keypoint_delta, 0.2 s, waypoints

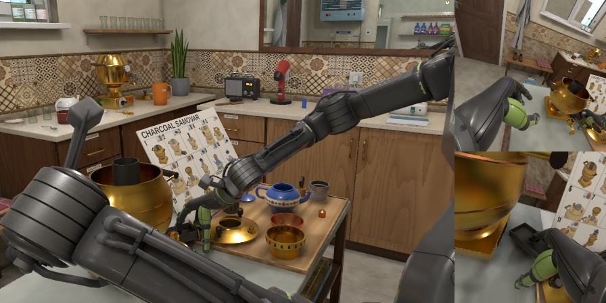R -87 492 894, -23 95 -20, -70 -2 71, 96, tips 16 -7 125, 24 100 126, 7 107 123, -10 40 66, -21 39 59. L -197 241 481, 19 58 79, 97 0 -24, 20, tips 15 -22 124, 15 -71 125, 6 -43 74, -10 -40 66, -21 -39 59. Base. Camera 1279, 0 28 96, 100 0 0

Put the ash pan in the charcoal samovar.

R486505480504496497505502484t500500500i500500500m499489503r500500500l501500499 L500500500496499502505499500t500500500i500500500m500500499r500500500l500500499 B500500500
